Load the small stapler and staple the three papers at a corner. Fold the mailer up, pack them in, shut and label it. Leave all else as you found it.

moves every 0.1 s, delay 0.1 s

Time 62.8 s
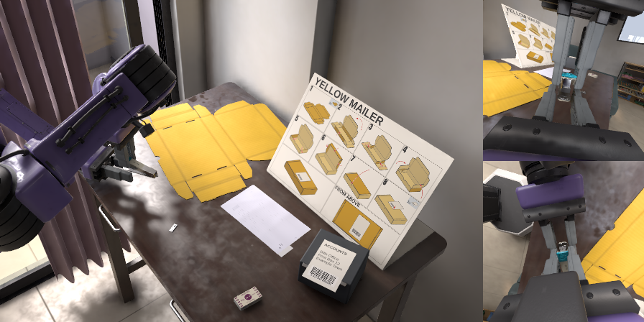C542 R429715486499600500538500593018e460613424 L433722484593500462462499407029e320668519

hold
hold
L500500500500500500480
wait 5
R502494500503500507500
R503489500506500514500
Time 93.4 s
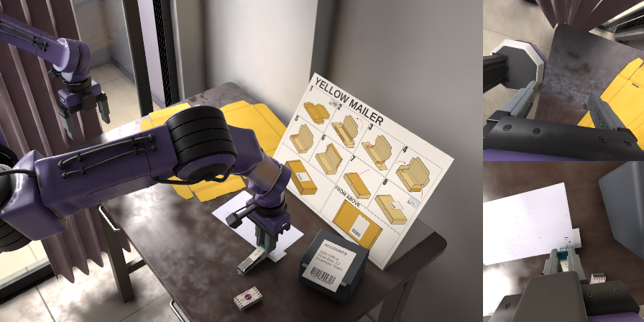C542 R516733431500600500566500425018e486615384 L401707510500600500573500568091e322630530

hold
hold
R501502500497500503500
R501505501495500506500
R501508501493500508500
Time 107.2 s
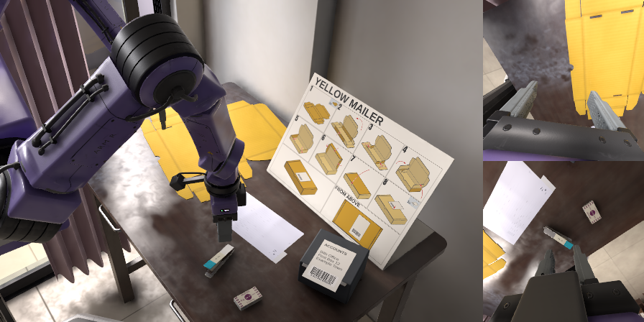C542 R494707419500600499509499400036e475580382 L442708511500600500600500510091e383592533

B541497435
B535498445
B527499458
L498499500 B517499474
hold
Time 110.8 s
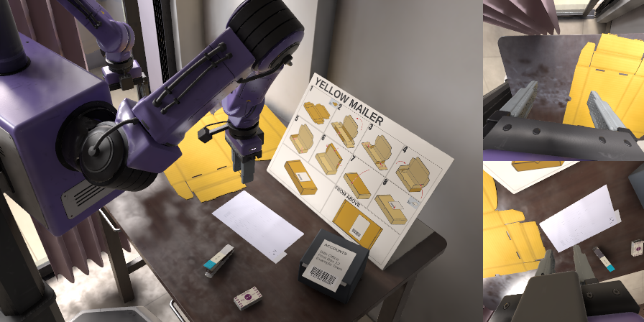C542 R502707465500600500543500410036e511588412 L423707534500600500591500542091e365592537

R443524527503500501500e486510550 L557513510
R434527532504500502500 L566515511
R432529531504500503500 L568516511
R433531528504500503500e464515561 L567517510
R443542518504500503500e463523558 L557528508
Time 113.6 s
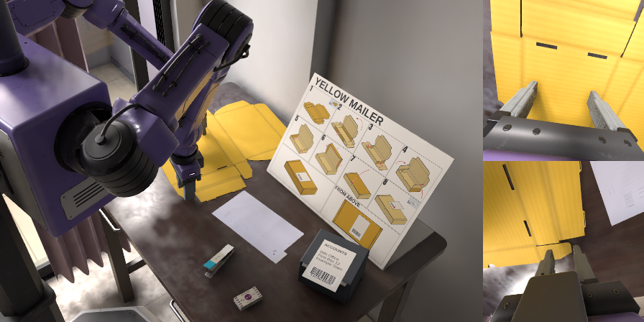C542 R465737479496600508543509410036e493605450 L462739540500600500590500543090e402625535

R500509504
R499504506
R498502508
R497501510
R498496508
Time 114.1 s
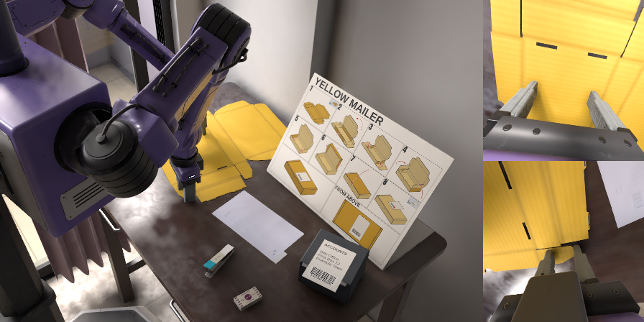C542 R465739480497600507543507410037e492608452 L462739540500600500590500543090e402625535

R497490509501500500497
R497481510502500500497 L499509500
R496476513e504484491
R501505500499500500500e501503501 L501501502
R502513497 L500501502
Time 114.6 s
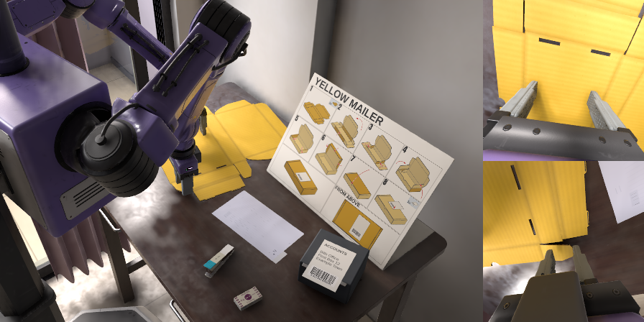C542 R464733483497600507543508410035e492605451 L462739540500600500590500543091e402625535

hold
hold
hold
L499505500
L499507500
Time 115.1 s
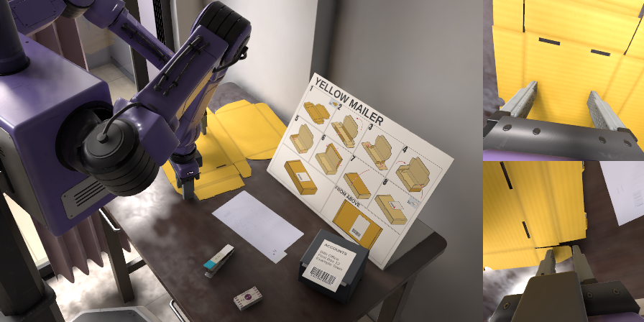C542 R464738481497600506543507410034e492607452 L462739540500600500590500543091e402625535

L499508500
hold
hold
R499489505501500501500
R497478510502500501500
R494470515
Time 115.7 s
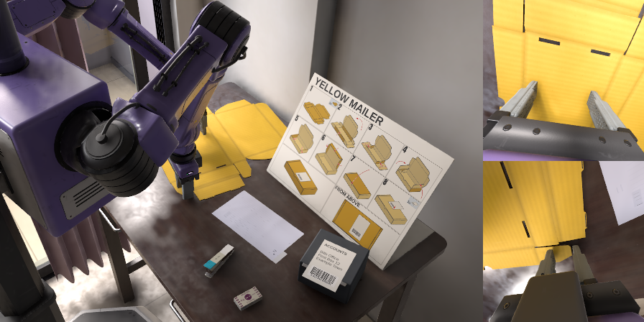C542 R464737481497600506543507410034e492607452 L462739540500600500590500543091e402625535

R491472519502500501500
R489476524502500501500e503493494
R488481528504500502500
R487487531506500503500
R486493532507499504500
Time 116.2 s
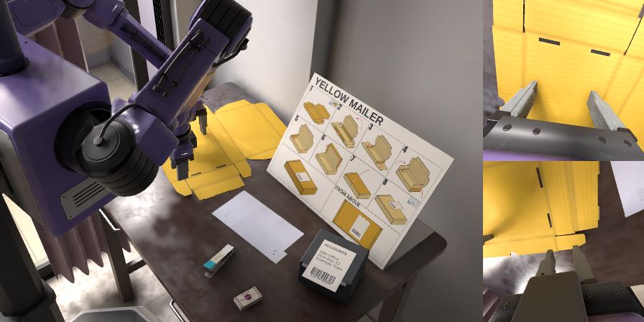C542 R460725490495599511542512410034e493601448 L462739540500600500590500543091e402625535

R485501532508499504500
R485508531508500504500e492512511
R487515529509500504500
R489521526509500504500
R492527520509500505500e492523513
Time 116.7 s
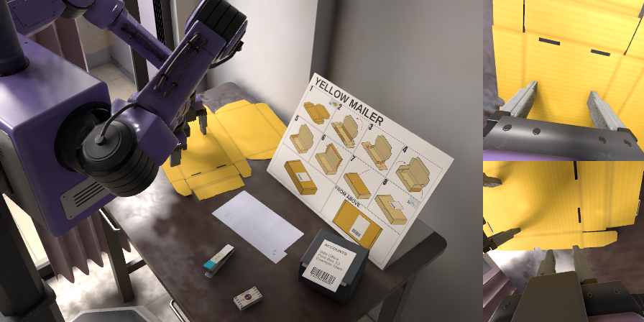C542 R455726502491597521542523412034e490605452 L462739540500600500590500543091e402625535

R494528514508500505500e502528508
R497522508
R500508503
R505482495499500499500
R510458487496500498500
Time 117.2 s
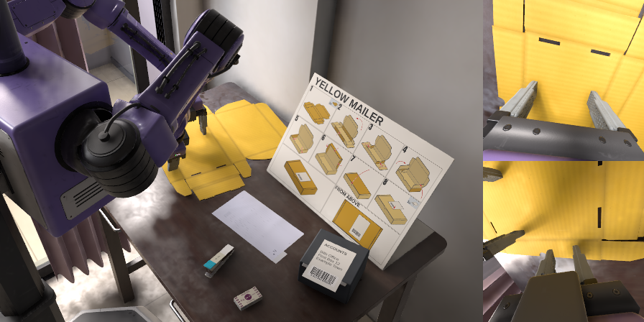C542 R452735507485594530541533415034e489613455 L462739540500600500590500543091e402625535

R521445479494500497500
R531447475493500497500
R548467480492500497500
R562488489491500497500e546507464
R571505497491500497500e545524470
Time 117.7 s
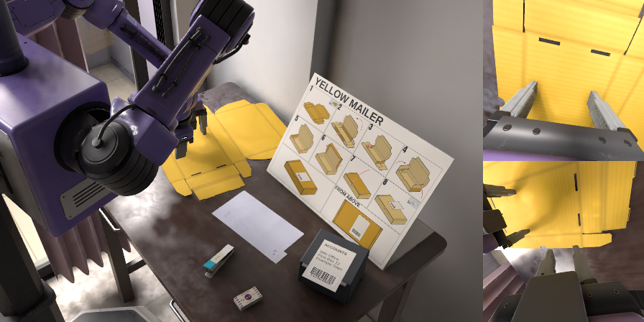C542 R464716499490597523542525413034e499598441 L462739540500600500590500543091e402626535

R575514501491500496500e539531476
R575520502492500496500
R573526501492500496500
R566537500494500497500
R555546500495500498500
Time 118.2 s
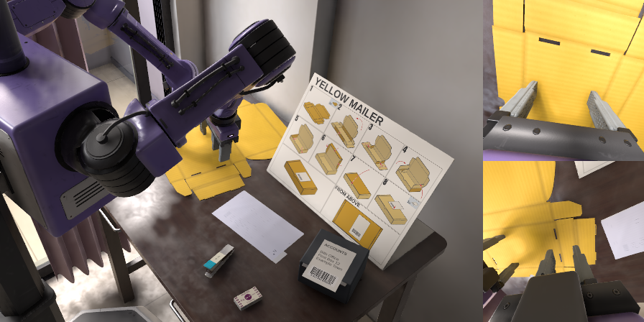C542 R491721499494599513543514411034e511609434 L462739540500600500590500543091e402625535

R536545499e506540504
R519536500e502531505
R506524501
R501516502
R500509502
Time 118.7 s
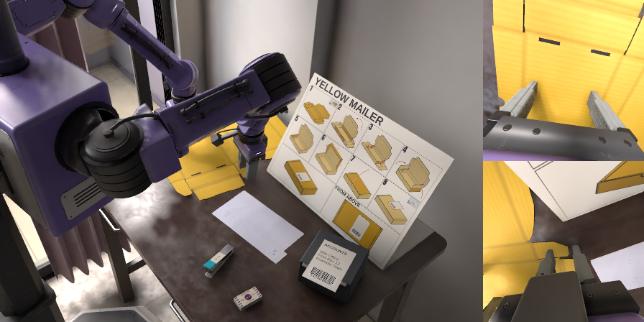C542 R506738498496600508543509410034e513624435 L462739540500600500590500543091e402625535

hold
hold
hold
R499501504
R498501506
R497501508
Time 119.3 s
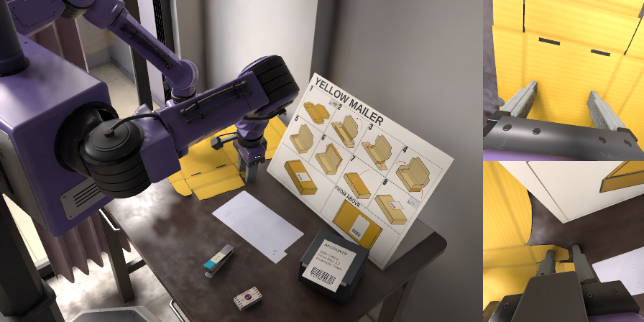C542 R505739499496600508543509410034e513625436 L462739540500600500590500543091e402625535

R497500508
R498495506
R499489505
R498481506
R497477510
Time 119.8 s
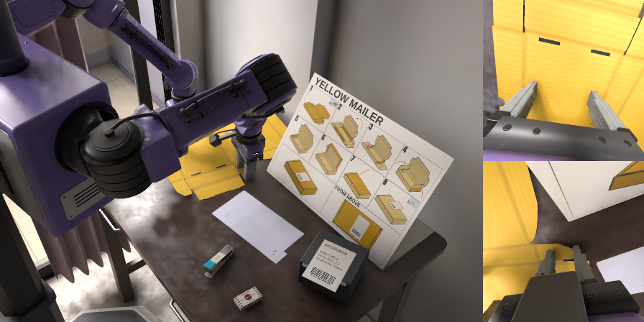C542 R505738500496600508543509410035e512624437 L462739540500600500590500543091e402625535

R494474515e498487500
R491474520e496490503
R488476526503500501500
R486481530505500502500
R484489534507499503500
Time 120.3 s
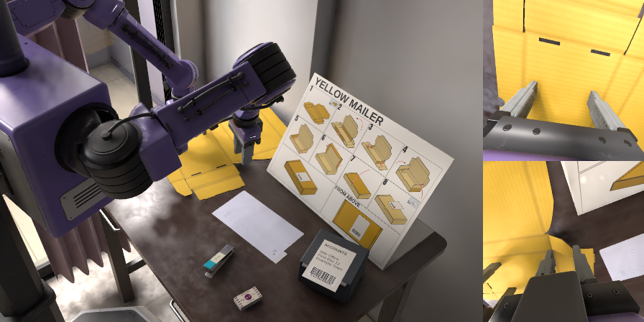C542 R502726506496600509542509410035e510618438 L462739540500600500590500543091e402626535

R483497535508499504500
R483506535509499505500
R484515532509500505500
R486524529509500505500
R488531524508500505503e497532506
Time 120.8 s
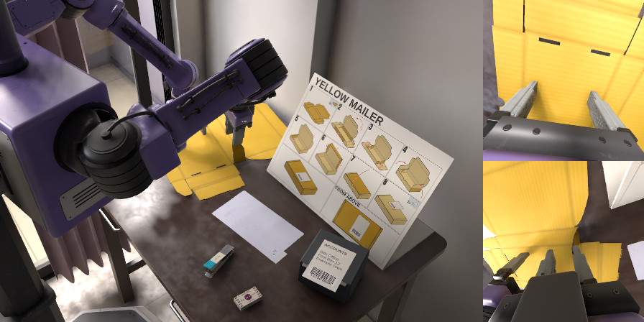C542 R496722519492598519542520412033e508620441 L462739540500600500590500543091e402626535

R491536518508500505500
R494529515509500505500 L499508500
R497522508
R500509503 L500508500
R504482495499500499500 L499508500
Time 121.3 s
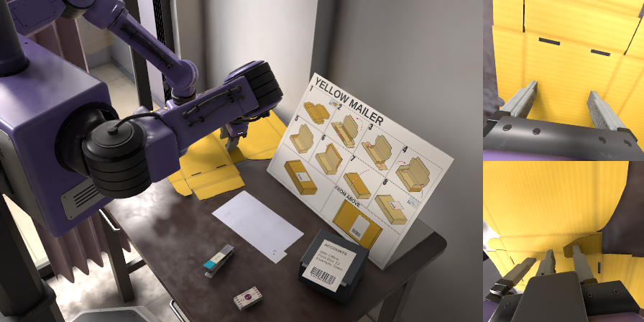C542 R492734526486595529541533415036e507632444 L462739540500600500590500543091e402625535

R507458485495500497500
R509445471493500496500e513447480
R508448457491500496500
R502469443490500496500
R495491433490500496500
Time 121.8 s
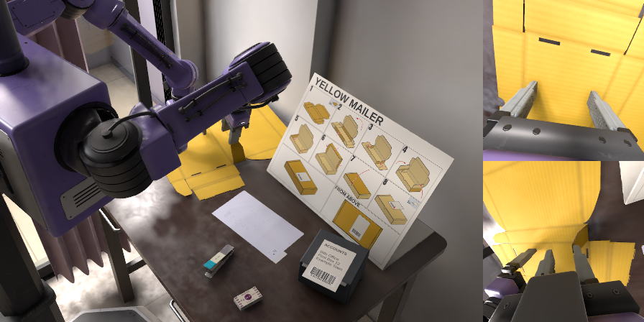C542 R494720518489596525542527413036e511618438 L462739540500600500590500543091e402625535

R489513428490500496500e502471483
R487526430490500496500e498481492
R488542439491500497500e495498506
R490551451493500498500e493509515
R494542469495500499500
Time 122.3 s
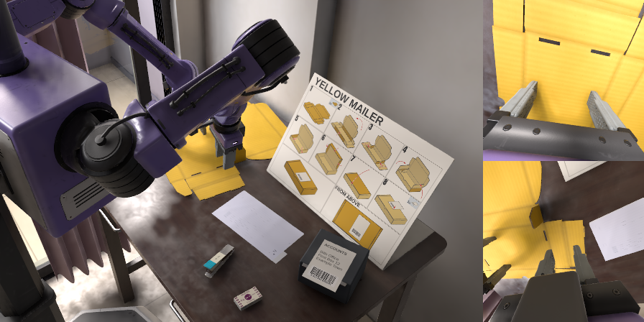C542 R490723491495599513543513411036e511606432 L462739540500600500590500543091e402626535

R497524485
hold
hold
hold
R478498500
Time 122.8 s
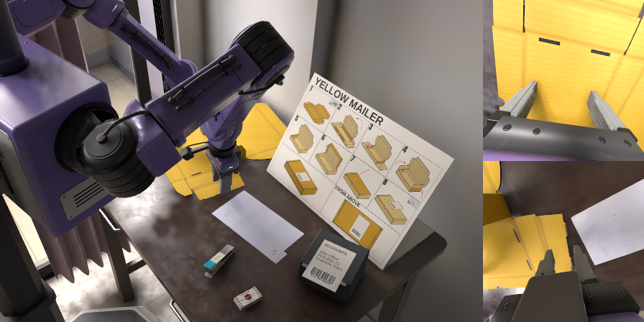C542 R488733483496600509543509410036e510609436 L462739540500600500590500543091e402625535

R454497498499501500500e472486525
R435500496e458486537
R434505495e454491538
R453506496500501500500e466497527
R475505498e480499515
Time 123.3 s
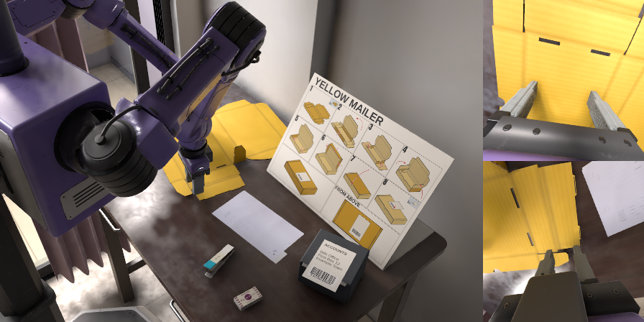C542 R467734481497600508542508410036e495605448 L462739540500600500590500543091e402625535

R492509500e492506508
R499516501
R500518502
R500515502
R500509503
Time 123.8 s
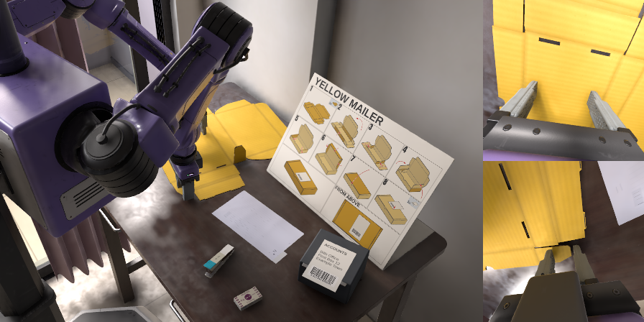C542 R464738481496600508541509409036e493608451 L462739540500600500590500543091e402625535

R500504504
R499503506
R498502507
R498497508
R498491508
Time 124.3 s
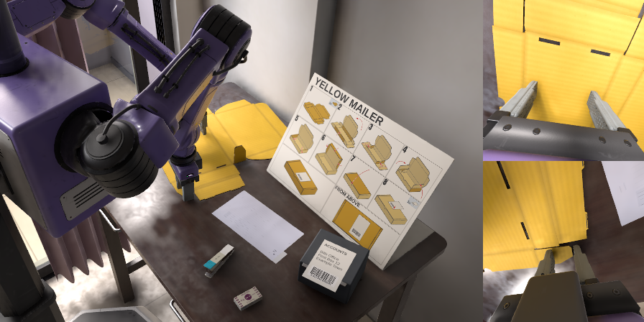C542 R464739482497600507542508409037e492609452 L462739540500600500590500543091e402625535

R498483508
R496476512501500501497
R494473517e505486491
R491473523e505489492
R489476529503500501500e502493495
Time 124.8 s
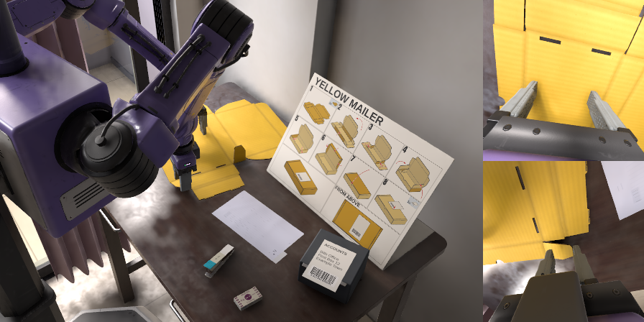C542 R462730486497600507541508409035e494604449 L462739540500600500590500543091e402625535

R503508496500500500500 L501502502
hold
hold
hold
hold
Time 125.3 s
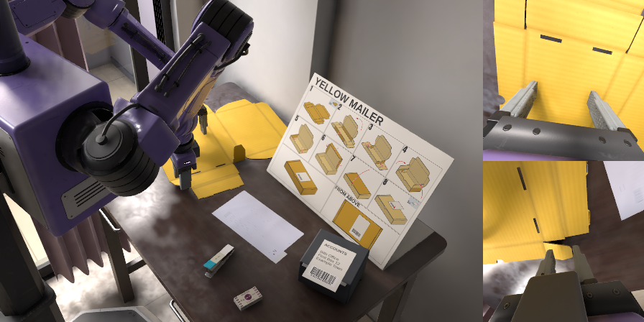C542 R463732485497600507541508409034e493604450 L462739541500600500590500543091e402625535

hold
hold
L499507500
L499511500
L499512500
hold
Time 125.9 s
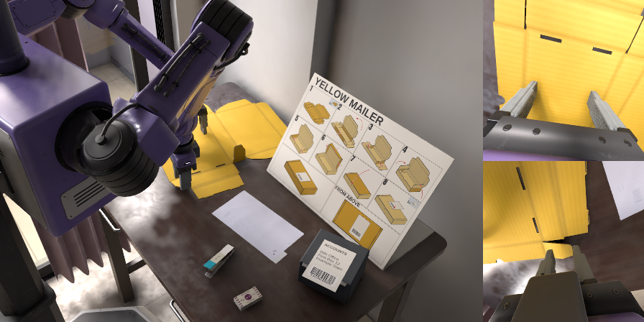C542 R463732484497600507541508409034e493604450 L462739541500600500590500543091e402626535

hold
hold
R500502504
R498501506500501501500
R497495510
R495487515
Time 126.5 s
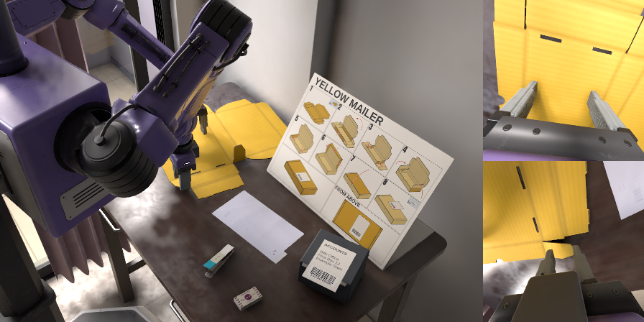C542 R463732484497600507541508409035e493605450 L462739541500600500590500543091e403626535

R492481523501500501500
R489480528502500501500e500496498
R487483533505500502500e499499500
R486489535507500503500
R485498537508500504500
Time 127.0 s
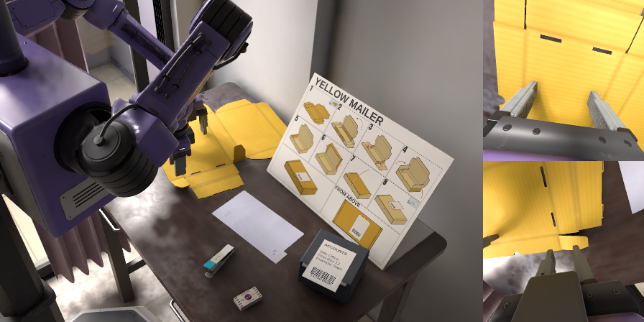C542 R458725494495599511540512409034e493603450 L462739541500600500590500543091e403626535

R485506536509500505500
R486515534509500505500
R489522530510500504500e488519514
R491529523510500504500e485519515
R494531517509500504500e488521513
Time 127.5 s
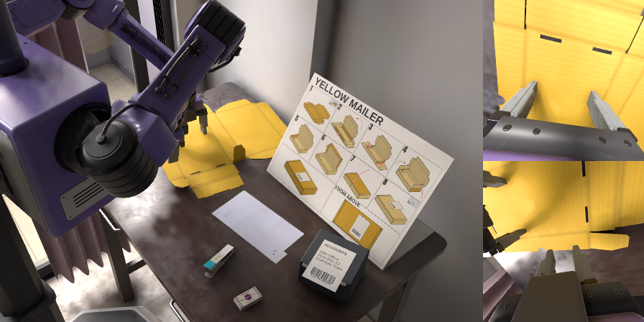C542 R452729508490597523539525412034e488610455 L462739541500600500590500543091e403626535

R497524510506500504500
R499510504503500502500
R505482495499500500500
R510457487495500498500e515465480
R520445476492500497500e526457468
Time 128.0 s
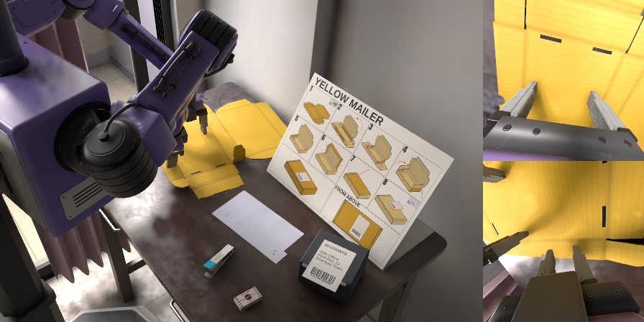C542 R451734510487595529538532413034e487612457 L462739541500600500590500543091e403626535

R530448468491500496500e534462460
R545469463490500496500
R557491463490500496500
R564512464489500497500e537507469
R564526467490500497500e533517476
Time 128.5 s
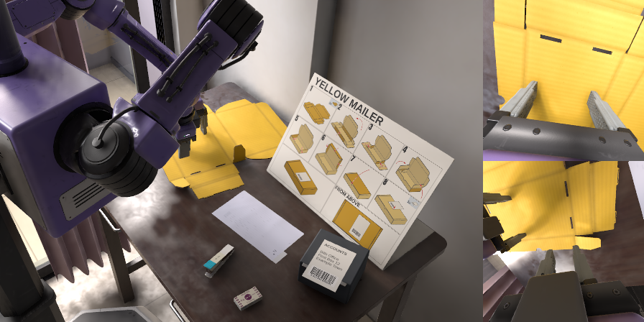C542 R464716497492598519539521410034e499599442 L462739541500600500590500543091e403626535

R556542471491500497500e526529488
R545552477493500497500e517533498
R528543485
R515525494
hold
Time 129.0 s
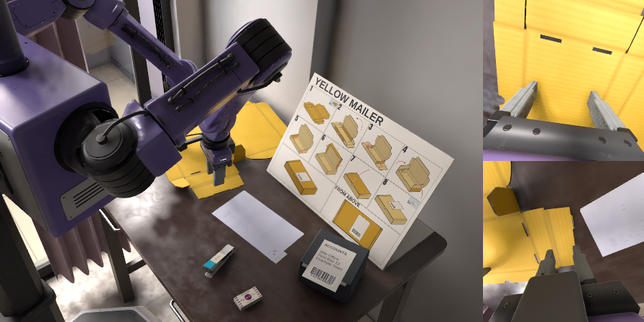C542 R486732485496600508540509409034e509609437 L462739541500600500590500543091e402626535

hold
R501501501
hold
R493500500
R479499498
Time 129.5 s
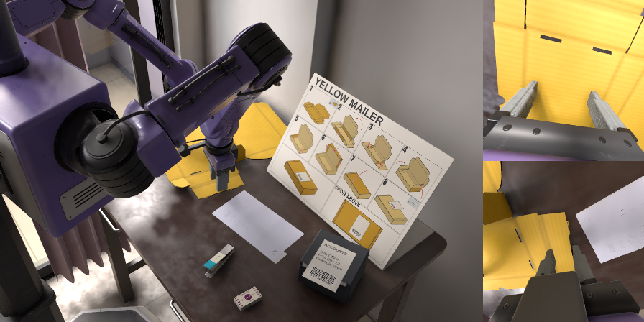C542 R487734485496600508540509409034e509610437 L462739541500600500590500543091e403626535

R465498496
R457497495e474486521
R455500496e472491523
R455506498e472499524
R463509501
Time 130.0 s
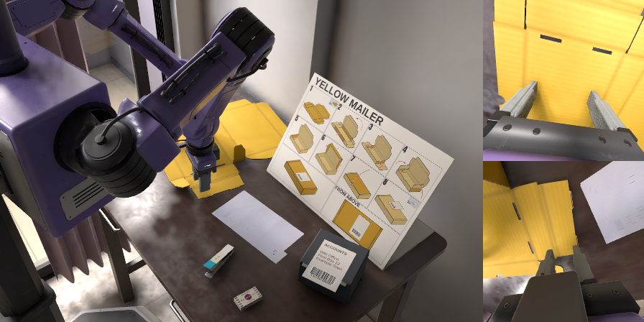C542 R472733483497600508540509409034e499606446 L462739541500600500590500543091e403626534

R475507504
R488503508
R495501509
R497496510
R496487513
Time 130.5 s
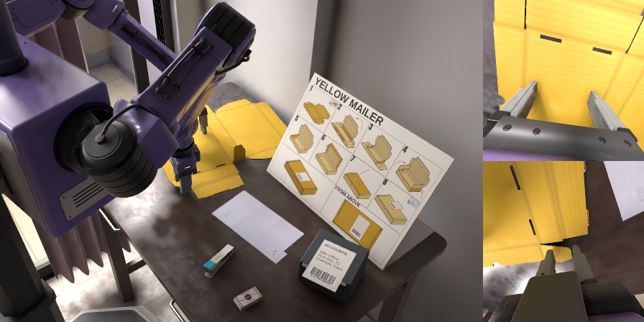C542 R463734484497600508540508409034e494607450 L462739541500600500590500543091e403626535

R493480520
R490478527502499501500
R488481532504499502500
R486485536506500503500e498500501
R486491537508500504500e497505504
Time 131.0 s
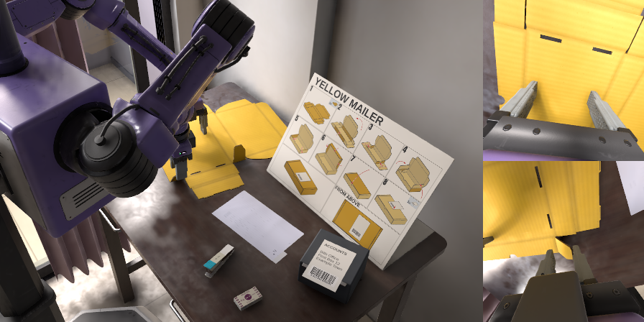C542 R460727491496600509540510409034e494605449 L462739541500600500590500543091e403626535

R485498537509500504500e496510507
R486507535509500504500e493513510
R487516532509500505500e490517513
R489524527509500505500e487519514
R492531521510500505500e486520514
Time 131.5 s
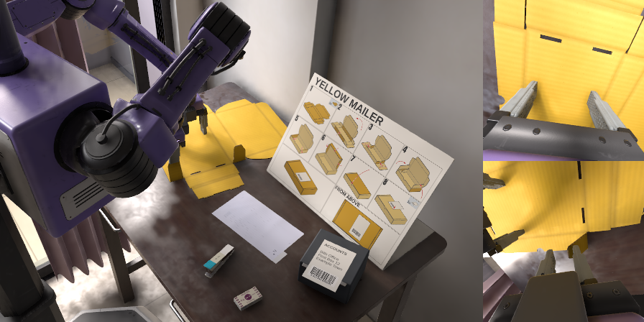C542 R454727506491597521539522411034e491609453 L462739541500600500590500543091e403626535

R496529514508500504500e487518512
R498519508
R502497500501500501500
R507469491497500498500
R515450481494500497500e519460475
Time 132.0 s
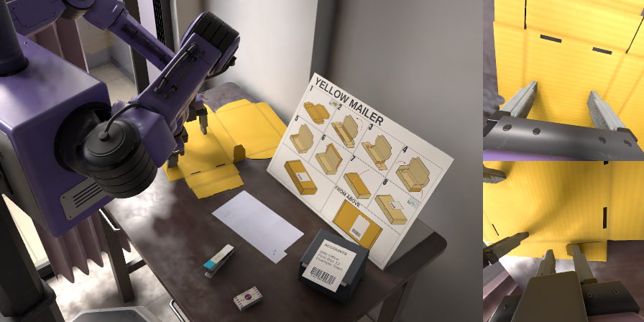C542 R451735511487595530538533413034e487614457 L462739541500600500590500543091e403626535

R525444472491500496500e529457464
R538458465490500496500e536469460
R552480463490500496500e538484461
R561503463490500497500
R565518465490500497500
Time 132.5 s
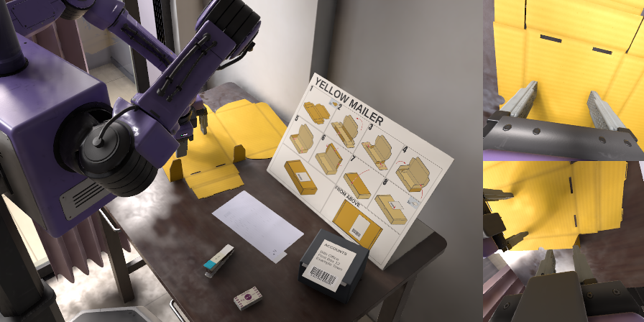C542 R462717499492598520539522411034e498600444 L462739541500600500590500543091e403626535

R561534469490500497500e529522481
R552549474492500497500e520531494
R537549481494500498500e513533501
R521534489e505521504
Re502509502
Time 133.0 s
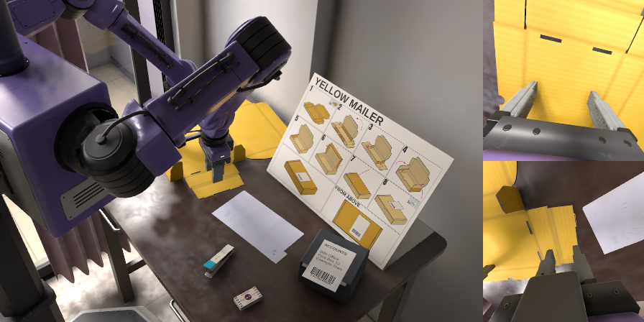C542 R486732486496600508540509409034e509610437 L462739541500600500590500543091e402626535

hold
hold
hold
hold
hold
R501509502
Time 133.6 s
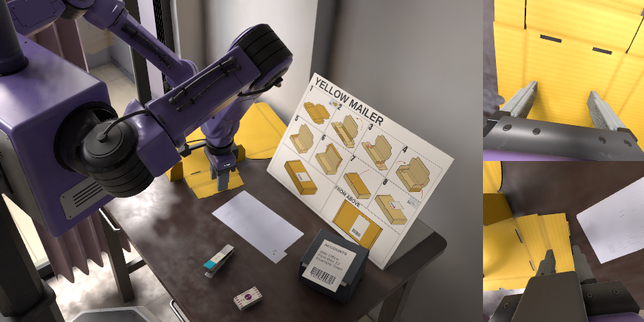C542 R487734485496600508540509409034e509611437 L462739541500600500590500543091e403626534

R501516503500499499500
R501519503
R501515503
R500510505
R499505506
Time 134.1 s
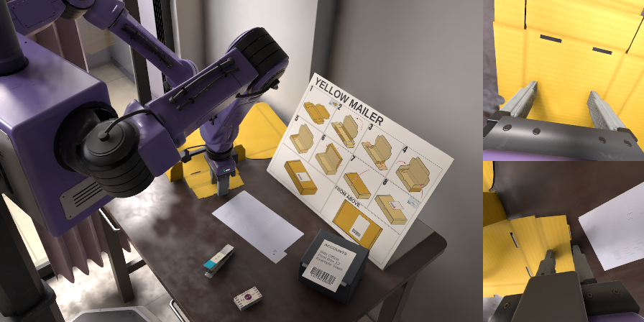C542 R487739486497600508541508409034e508614440 L462739541500600500590500543091e403626535

R498503509
R497502510
R498499510e501502499
R498495509
R498491510
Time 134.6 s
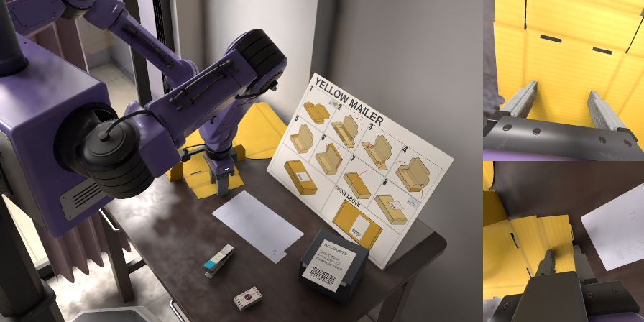C542 R487739486498600506541507409036e508615441 L462739541500600500590500543091e403626535

R497487511
R496486513
R495486515
R502505500499500500500 L501502502
hold
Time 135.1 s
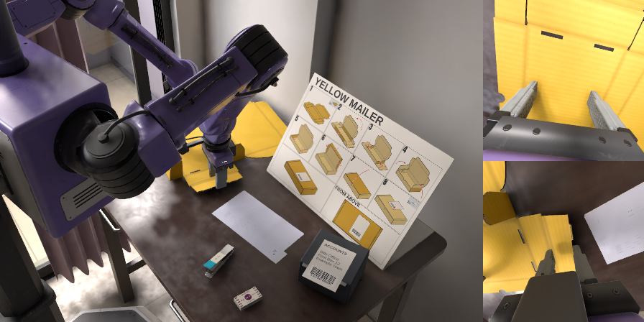C542 R486734488498600506541507409035e508612440 L462739541500600500590500543091e402626535

hold
R501503500 L500502502
hold
R500500499 L499503500
R500501499501500501500 L500508500
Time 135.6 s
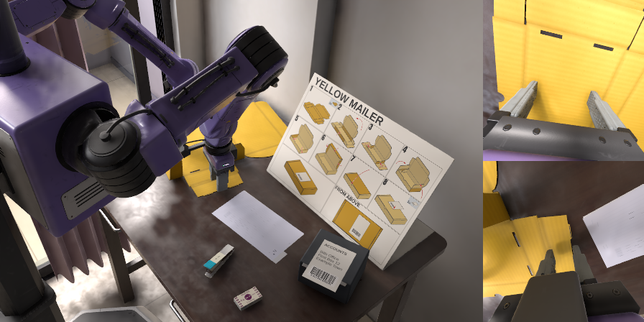C542 R487737487498600505541506409034e507613440 L462739541500600500590500543090e402626535

R500502499502500501500 L499512500
R500503498502501501500 L499513500
R500504499502501501500
hold
hold
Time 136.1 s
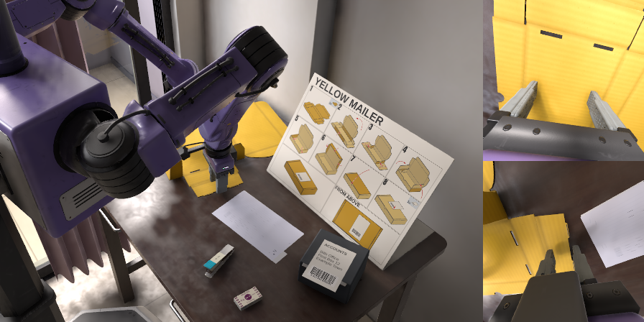C542 R486737486497600508540509409034e508613440 L462739541500600500590500543090e403626534

hold
L499513500
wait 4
R502502502
hold
hold
R501502502
hold
hold
R501505504
R501508505
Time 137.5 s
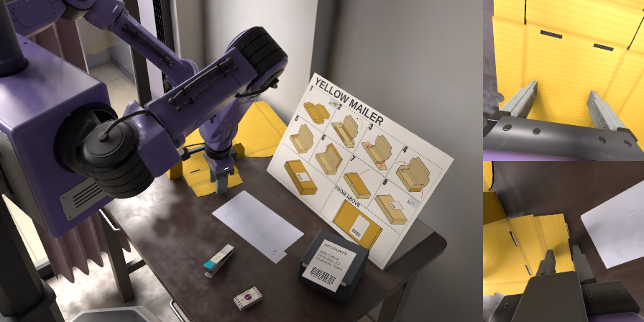C542 R486738486497600509540509409034e508614440 L462739541500600500590500543090e403626534

R500508507
R500505507e502507500
R499503508e502505499
R499503508500500501500e501505500
R500500507e499500501
